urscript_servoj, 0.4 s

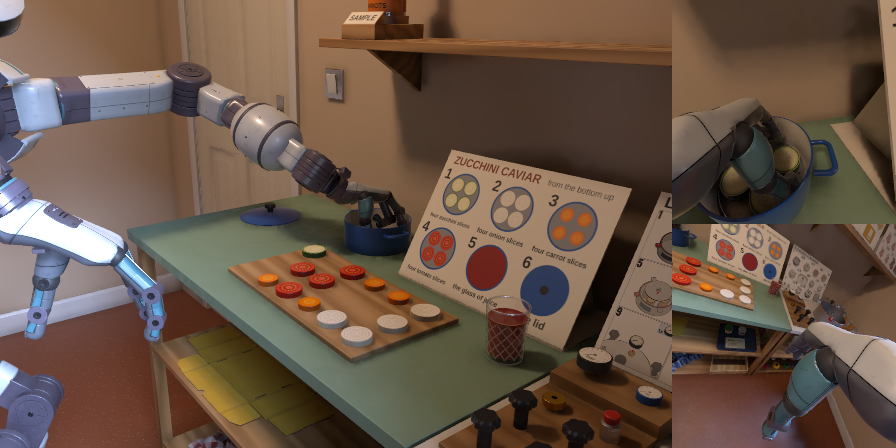R joints 50 135 -39 135 85 -17 40, 490 -490 186, 0 0 -100, 100 0 0, 119, tips 21 -14 152, 30 130 154, 6 130 155. L joints 128 39 -116 85 37 -50 125, 986 221 34, 40 -28 -87, -76 -64 -14, 41, tips 22 -16 148, 22 -101 150, 9 -54 91. Torso joints 332. Base. Camera 731 -1199 543, 8 95 -32, 100 -9 0
servoj([0.8782, 2.3560, -0.6858, 2.3636, 1.4815, -0.2978, 0.7024]) # right
rq_move(0) # right
set_thumb([0.021, -0.014, 0.152]) # right
set_index([0.030, 0.130, 0.154]) # right
set_middle([0.006, 0.130, 0.155]) # right
servoj([2.2302, 0.6771, -2.0184, 1.4872, 0.6417, -0.8738, 2.1861]) # left
rq_move(168) # left
set_thumb([0.022, -0.016, 0.148]) # left
set_index([0.022, -0.101, 0.150]) # left
set_middle([0.009, -0.054, 0.091]) # left
set_torso([0.332])
set_base([0.000, 0.000, 0.0000])

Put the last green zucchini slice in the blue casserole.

servoj([0.8798, 2.3586, -0.6860, 2.3636, 1.4889, -0.2966, 0.6962]) # right
servoj([2.2661, 0.6920, -2.0175, 1.5124, 0.6732, -0.8888, 2.1607]) # left
rq_move(163) # left
set_thumb([0.021, -0.015, 0.149]) # left
set_index([0.022, -0.102, 0.151]) # left
set_middle([0.009, -0.054, 0.093]) # left
set_torso([0.331])
